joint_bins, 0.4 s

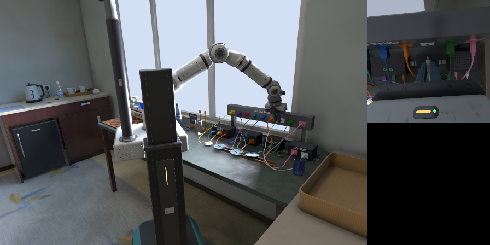R joints 97 54 75 24 36 -57, 25 -724 187, 20 -32 -93, -85 -53 0, 12. Torso joints 584. Base. Camera -1116 99 615, 93 -20 -30, -23 -97 -6

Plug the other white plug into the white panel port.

128 128 129 128 126 129 0 128 128 128 128
